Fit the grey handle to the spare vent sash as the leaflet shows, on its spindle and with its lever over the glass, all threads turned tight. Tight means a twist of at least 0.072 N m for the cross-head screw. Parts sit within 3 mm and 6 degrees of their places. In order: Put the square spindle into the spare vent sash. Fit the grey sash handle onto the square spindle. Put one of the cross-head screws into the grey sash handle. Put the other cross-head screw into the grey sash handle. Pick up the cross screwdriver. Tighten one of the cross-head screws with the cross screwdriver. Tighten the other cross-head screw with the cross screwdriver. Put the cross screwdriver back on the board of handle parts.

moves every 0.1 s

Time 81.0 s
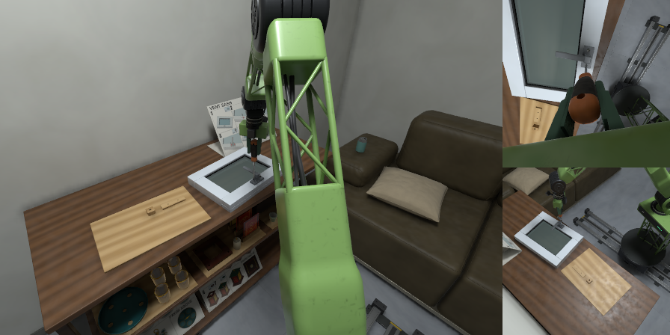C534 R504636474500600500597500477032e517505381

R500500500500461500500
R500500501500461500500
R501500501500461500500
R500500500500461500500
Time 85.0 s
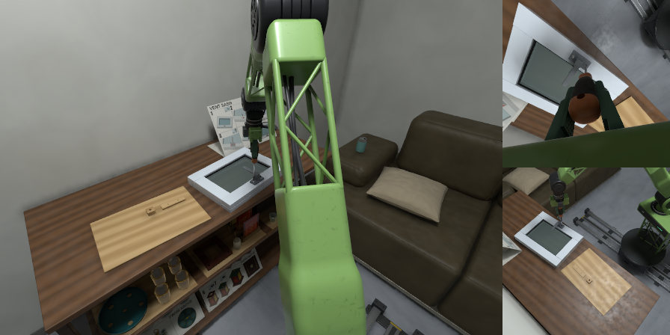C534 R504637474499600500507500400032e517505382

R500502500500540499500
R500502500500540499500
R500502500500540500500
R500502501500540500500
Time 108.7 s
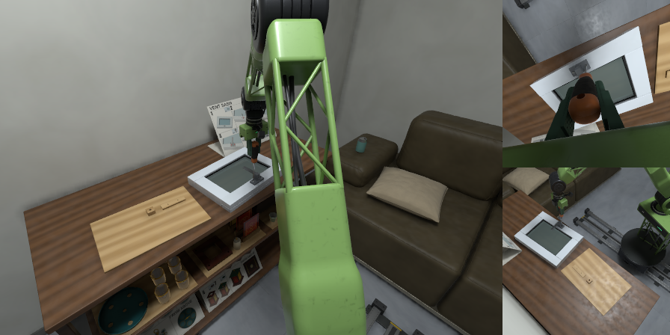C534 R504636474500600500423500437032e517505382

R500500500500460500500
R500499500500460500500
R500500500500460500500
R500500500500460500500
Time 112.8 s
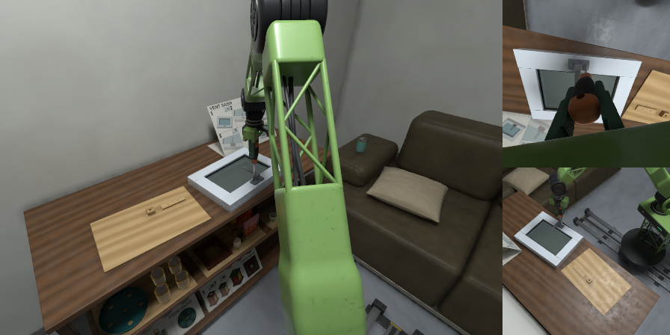C534 R504638474500600500463500407032e517506383

R500488500500496500500
R500478500500496500500
R500479500500486500500
R500487501501474500500
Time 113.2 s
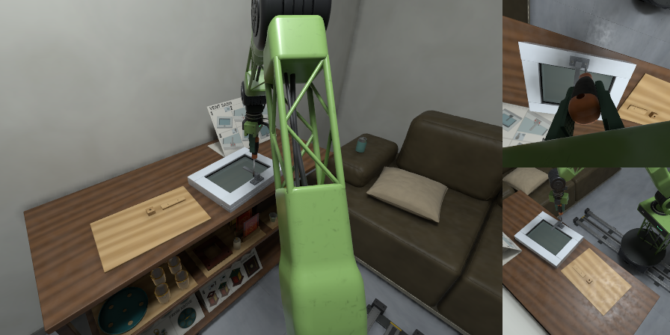C534 R504631475500600500475500403032e518503380

R501492501501467500500
R501494501501465500500
R501496502500464500500
R502497502500464499500
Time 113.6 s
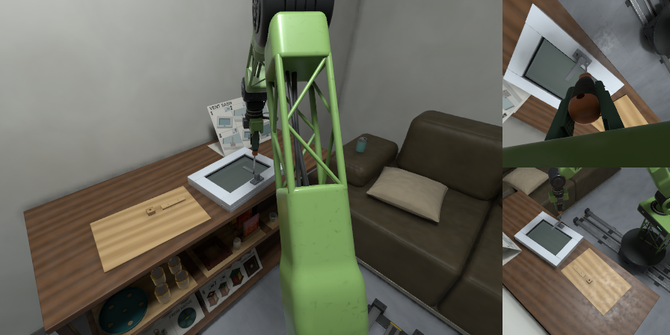C534 R504628475500600501528501404032e518502378

R502497502501464499500
R502497503501463500500
R503498503500463500500
R503498503500464499500
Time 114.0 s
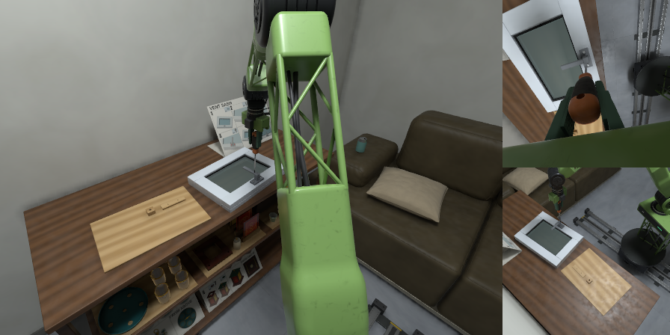C534 R505627476499600502575502434032e519502378

R502498503500464499500
R502498503500464499500
R503500503500464499500
R502500502500463499500
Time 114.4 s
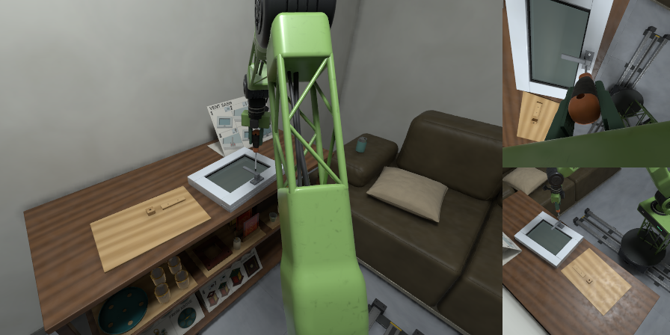C534 R506626478500600502599500484032e519502379

R502499502500463499500
R502499502500464500500
R503500502500464500500
R503500503501464499500
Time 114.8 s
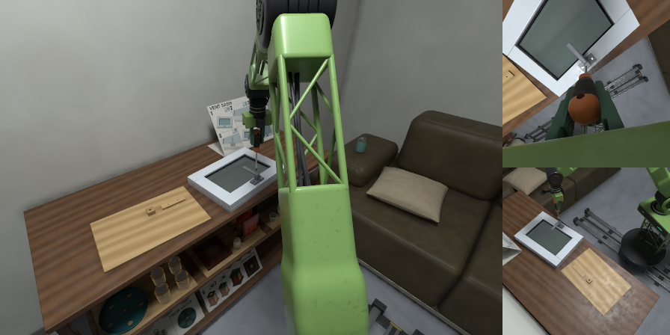C534 R507626478499600502592500540032e520503379

R502499503501463499500
R502499502500463499500
R502500503500464499500
R502500503500464499500
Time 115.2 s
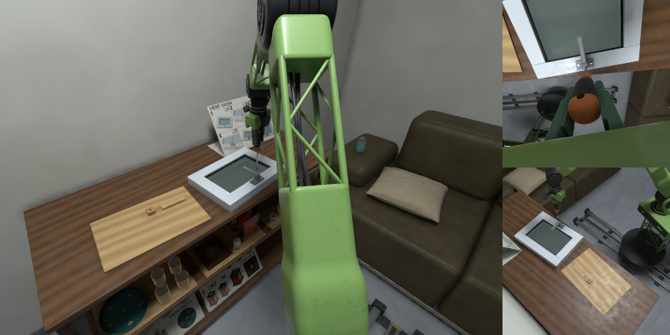C534 R508626480500600502556498583032e520503380

R502500502500464499500
R502500503500463499500
R502500503500463499500
R503501503500464499500
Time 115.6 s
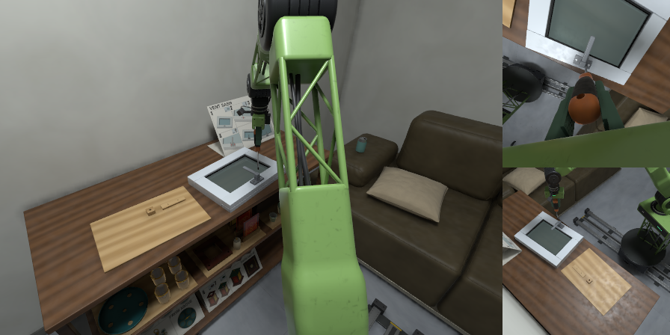C534 R509626481500600502502498600032e521504381

R503501502500464500500
R502501502500464500500
R502501503500463499500
R502502503500463499500
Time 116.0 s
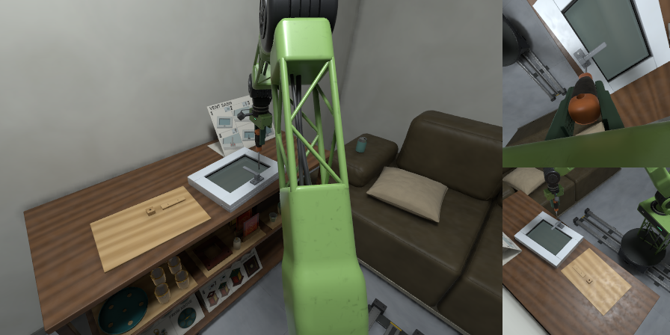C534 R510627482500600502448498586032e521505382

R503503503500464499500
R503503502500464500500
R502504502499465500500
R501505502499468499500
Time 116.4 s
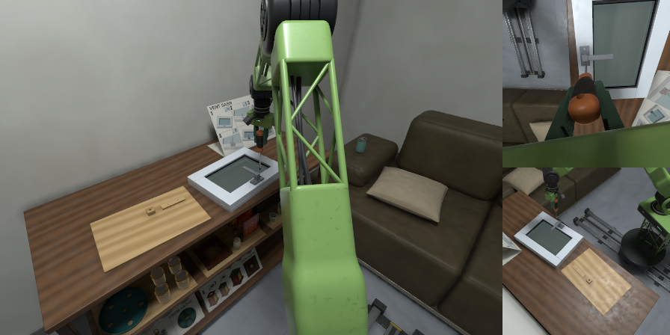C534 R511628483500600501411499546032e522506384

R500505501500473499500
R500505500500478500500
R501509500499487500500
R501514501
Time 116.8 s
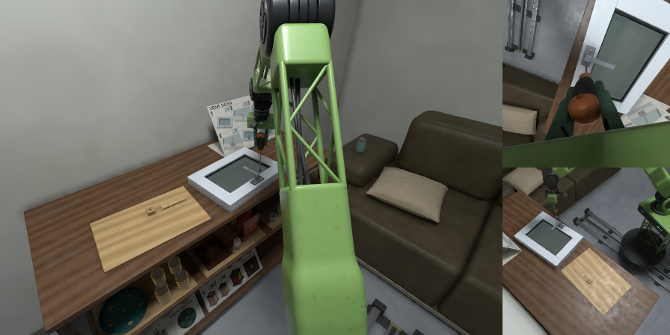C534 R511632483500600500401500514032e521508386

R500510500
hold
hold
hold
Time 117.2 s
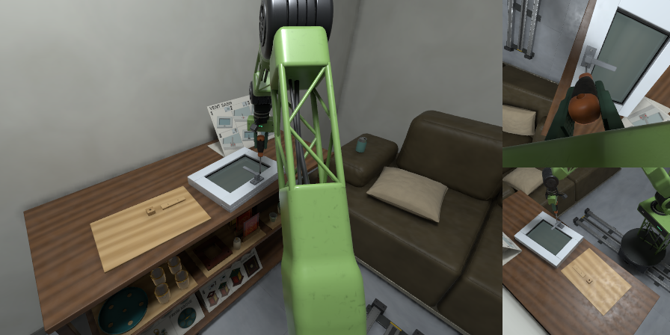C534 R511634483500600500401500514032e521508387

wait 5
R500502500
R500505499
R500506499
R500505500
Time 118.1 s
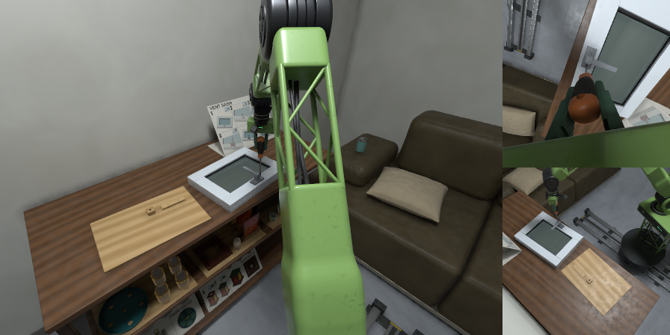C534 R511636483500600500401500514032e521509387

R500504500
R500503500500502500500
R500502500500517500500
R500502500500532500500
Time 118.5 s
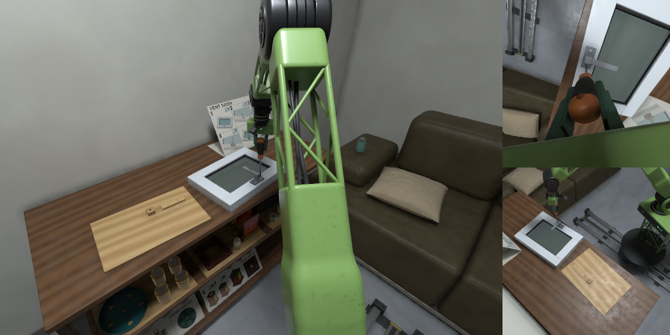C534 R511637483500600500403500525032e521509388

R500502500500539500500
R500502500500540500500
R500503500500540500500
R500503500500541500500
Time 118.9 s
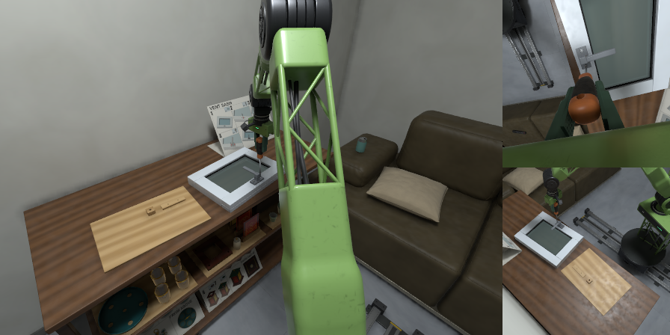C534 R511637483500600500434500575032e521509388

R500503500500541500500
R500502500500540500500
R500502500500540500500
R500502501500540501500
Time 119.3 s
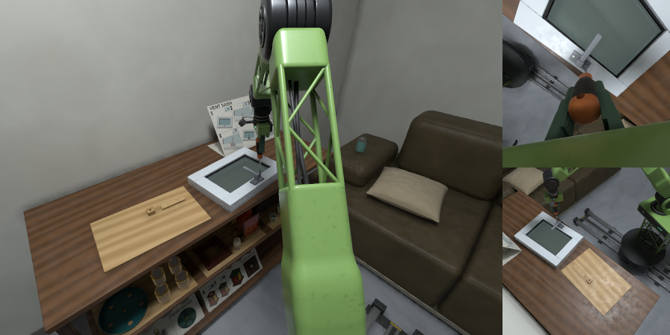C534 R511637483500600500490500600032e521509388

R500502500500540501500
R500502500500541500500
R500502500500541500500
R500502501500540500500
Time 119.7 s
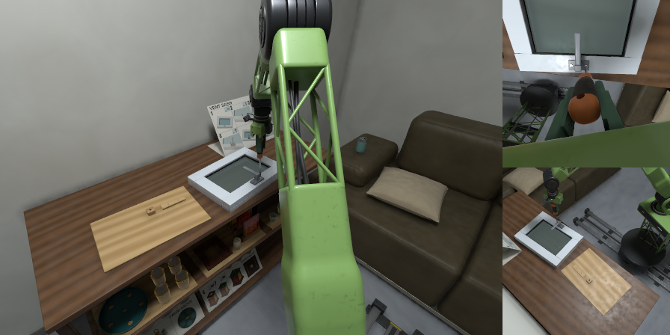C534 R511637483500600500550500586032e521509388

R500502501500540501500
R500502500500540500500
R500502500500540500500
R500502500500541500500
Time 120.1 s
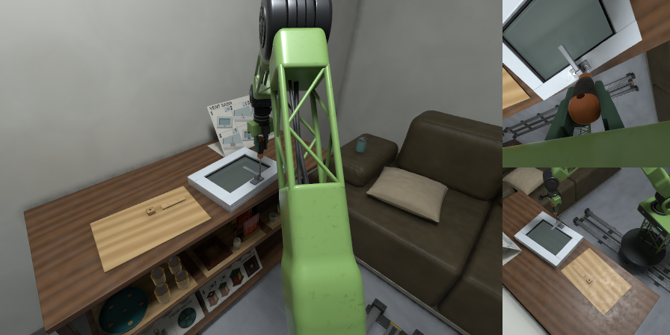C534 R511637483500600500591500542032e521509388

R501502500500541500500
R501502500500540500500
R500502500500540500500
R500502500500540500500
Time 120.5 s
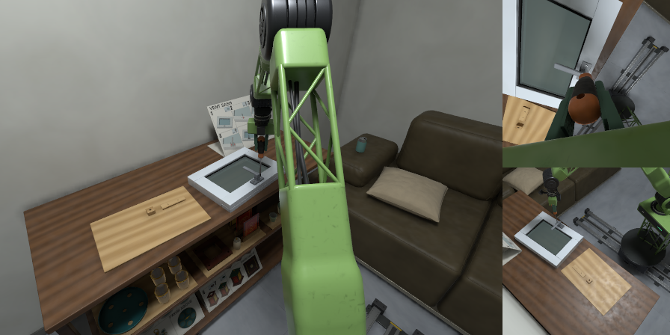C534 R512637483500600500598500481032e521509388

R500502500500540500500
R500502500500541500500
R500502500500541500500
R500502500500540500500
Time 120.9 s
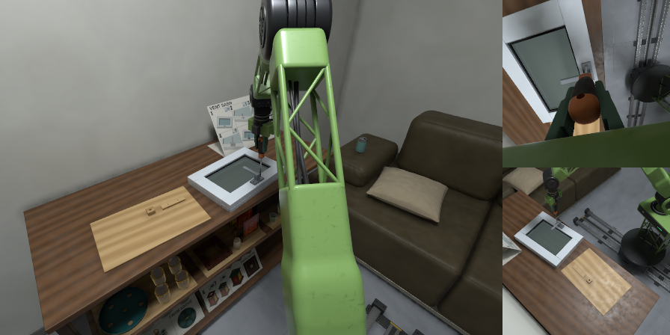C534 R512637483500600500569500428032e521509388

R500501500500540500500
R500501500500540500500
R500502500500540500500
R500502500500541500500
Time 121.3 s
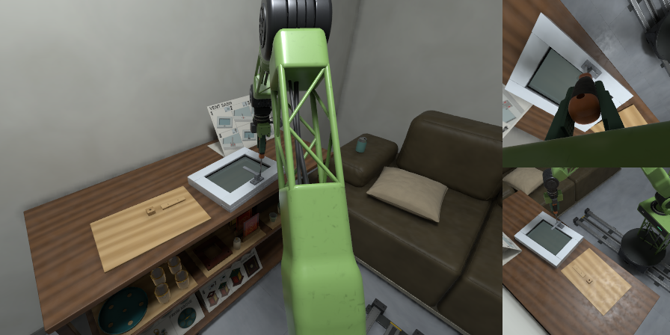C534 R512637483500600500515500401032e521509388

R500502500500541500500
R500501500500540500500
R500501500500540500500
R500502500500540500500
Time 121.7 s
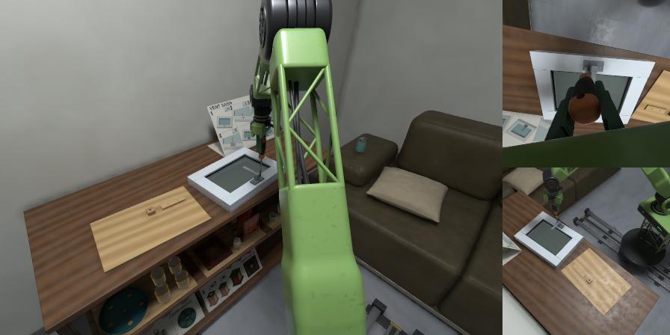C534 R512637483500600500454500411032e521509388

R500502500500540500500
R500502500500540500500
R500501500500540500500
R500501500500531500500
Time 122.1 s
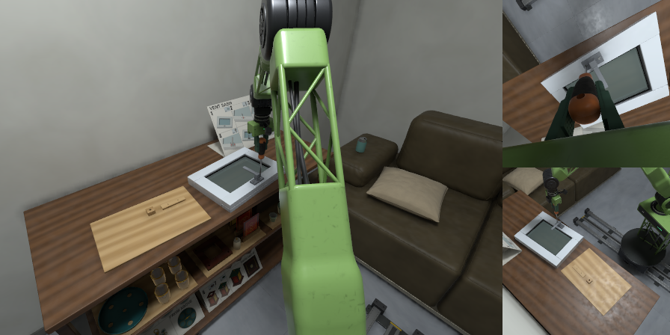C534 R512637483500600500411500454032e521509388

R500501500500514500500
hold
hold
R500499500500498500500
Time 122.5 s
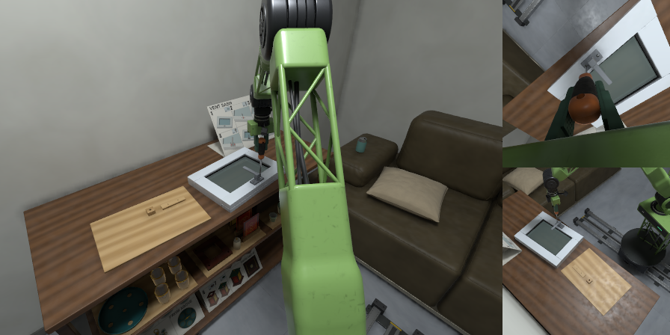C534 R512637483500600500406500466032e521509388

R500496500500494500500
R500496500500481500500
R500498500500467500500
R500500500500461500500
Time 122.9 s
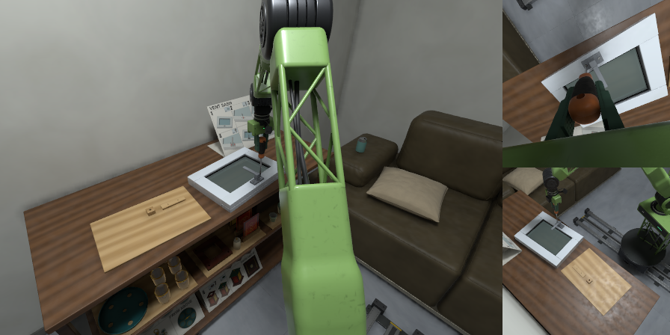C534 R512636483500600500420500440032e521509387

R500500500500461500500
R500499500500461500500
R500500500500461500500
R500500500500461500500
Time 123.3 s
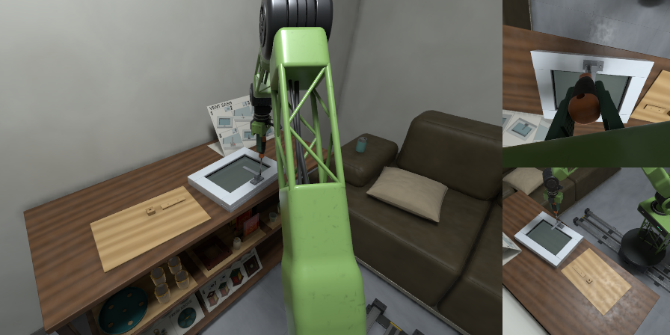C534 R512636483500600500468500405032e521509387

R500500500500460500500
R500500500500460500500
R500499500500461500500
R500500500500461500500
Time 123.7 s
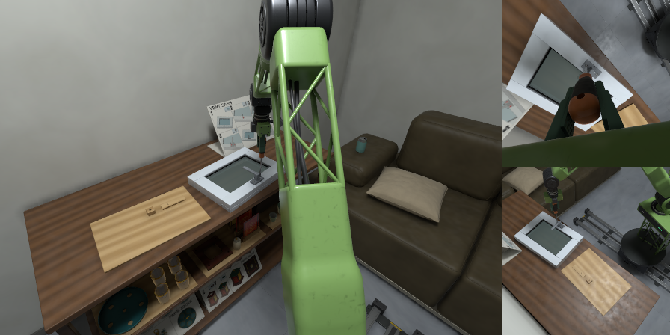C534 R512636483500600500529500404032e521509387

R500500500500461500500
R501500500500461500500
R500500500500461500500
R500499500500461500500
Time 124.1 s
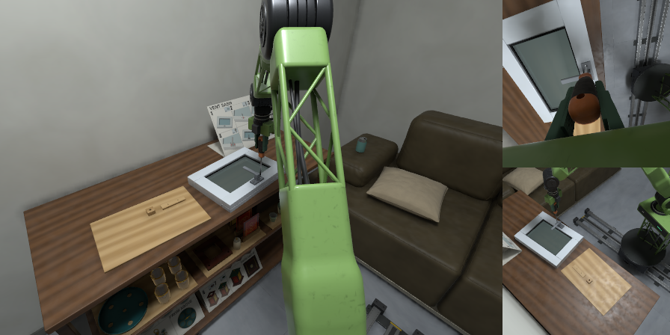C534 R512636483500600500578500438032e521509387

R500499500500461500500
R500500500500460500500
R500500501500460500500
R500500501500461500500
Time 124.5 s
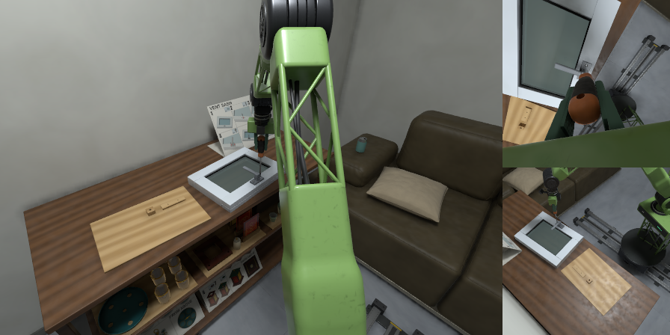C534 R512636483500600500600500494032e522509387

R500500500500461500500
R500500500500461500500
R500500500500461500500
R500500500500461500500
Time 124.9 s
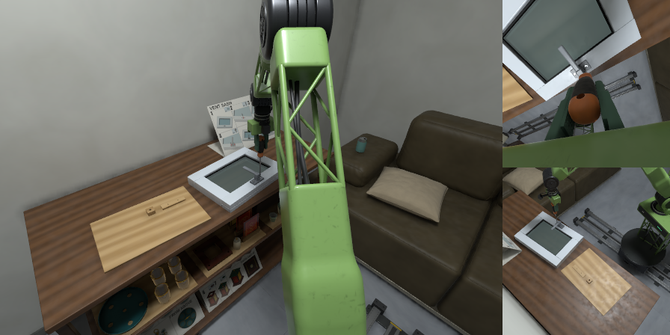C534 R512636483500600500585500552032e522509387

R500500500500460500500
R500499500500460500500
R500499500500461500500
R500500500500461500500
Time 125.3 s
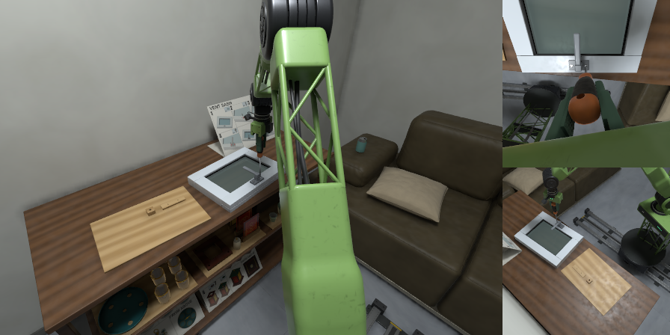C534 R512636483500600500540500592032e522509387

R500500500500461500500
R499500500500461500500
R499500499501461500500
R500500500501462500500
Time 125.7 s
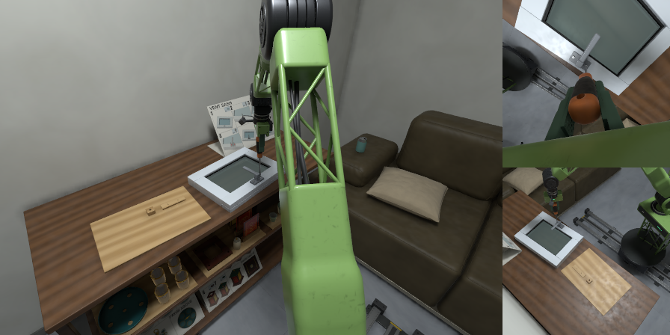C534 R511636483500600500480500598032e521509387

R501502500500474500500
R500505500
R500505500500512500500
R500502500500530500500
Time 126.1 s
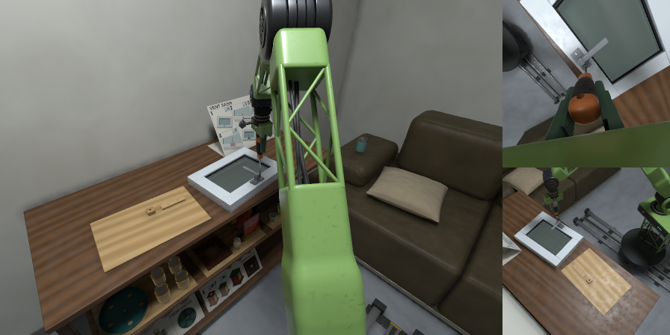C534 R511637483500600500466500594032e521509388

R500502500500538500500
R500502500500540500500
R500502500500541500500
R500502500500541500500
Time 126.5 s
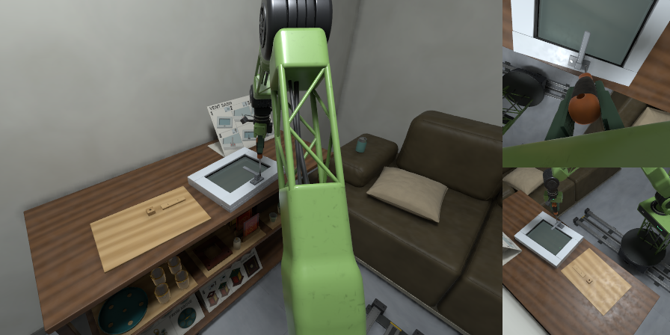C534 R511637483500600500525500597032e521509388

R500502500500541500500
R500502500500540500500
R500502500500540500500
R500502500500541500500
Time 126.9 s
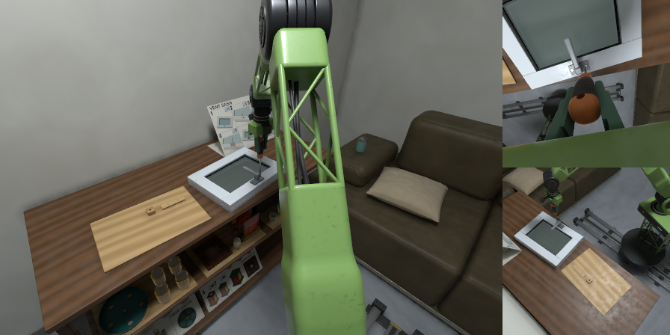C534 R511637483500600501576499565032e521509388

R500502500500541501500
R500502500500540501500
R500502500500540500500
R500502501500541500500
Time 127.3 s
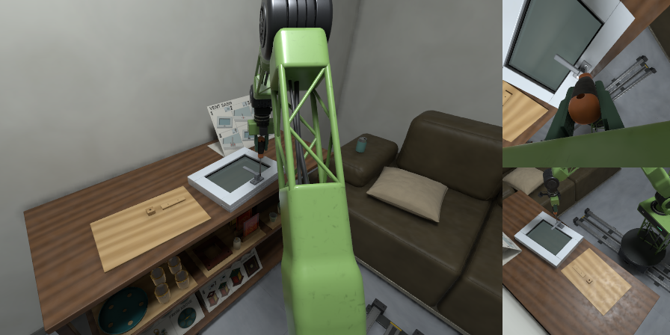C534 R512637483500600500600500509032e521509388

R500502500500541501500
R500502500500540501500
R500502500500540500500
R500502500500540500500
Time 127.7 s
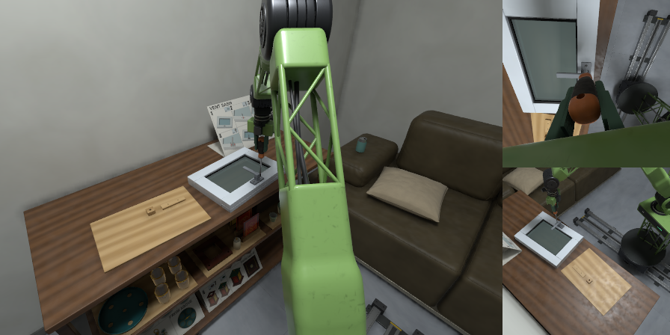C534 R512637483500600500587500450032e521509388

R500502500500541500500
R500502500500541500500
R500502500500540500500
R500502500500540500500
